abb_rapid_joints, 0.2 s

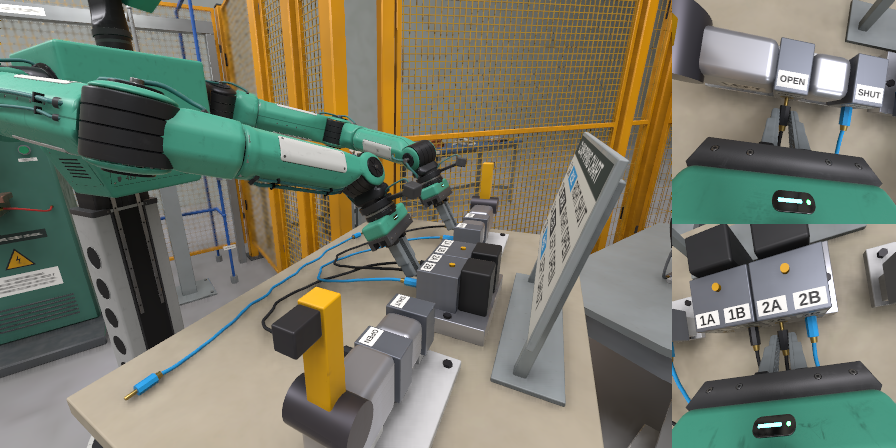R joints 82 1 -104 68 -121 62 84, 719 100 68, 48 7 -88, -6 -99 -11, 14. L joints 66 54 -77 81 -116 56 27, 738 409 68, 47 -3 -88, -7 -100 0, 14. Torso joints 675. Camera 884 -474 352, -48 83 -30, 87 49 -5
T_ROB_R: MoveAbsJ [82.0,1.3,-103.6,68.4,-120.9,61.8,84.1], vmax, fine, tool0;
T_ROB_R: g_MoveTo 14.3;
T_ROB_L: MoveAbsJ [65.8,53.8,-77.0,81.2,-115.8,55.7,27.4], vmax, fine, tool0;
T_ROB_L: g_MoveTo 14.3;
Set_torso [675.2];

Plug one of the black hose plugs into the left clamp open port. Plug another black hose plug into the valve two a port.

T_ROB_R: MoveAbsJ [81.7,0.3,-103.5,65.2,-120.5,61.2,82.5], vmax, fine, tool0;
T_ROB_R: g_MoveTo 0.3;
T_ROB_L: MoveAbsJ [66.2,52.0,-76.8,78.2,-115.2,55.6,25.9], vmax, fine, tool0;
T_ROB_L: g_MoveTo 0.2;
